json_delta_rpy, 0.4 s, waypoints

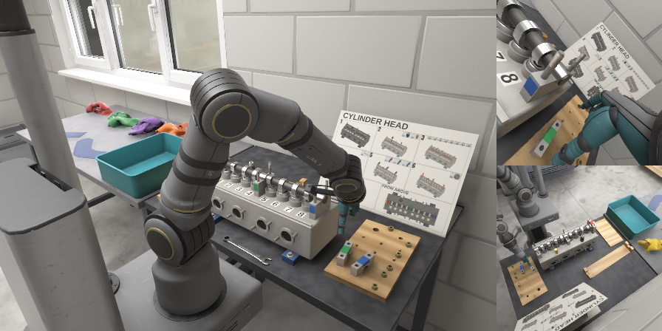R 442 -153 911, 0 1 -100, 99 16 0, 60, tips 13 -10 103, 12 88 104, 6 36 62. Base. Camera -247 -466 1433, 66 61 -44, 66 -75 -5

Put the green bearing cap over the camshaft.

{"arm": {"position": {"x": -0.1, "y": 0.9, "z": -95.4}, "rotation": {"roll": -0.4, "pitch": -0.1, "yaw": 0.7}, "thumb": {"thumb_x": 0.0, "thumb_y": -0.2, "thumb_z": 0.1}, "index": {"index_x": 0.0, "index_y": 1.0, "index_z": -0.3}, "middle": {"middle_x": 0.0, "middle_y": 0.3, "middle_z": -0.7}}}
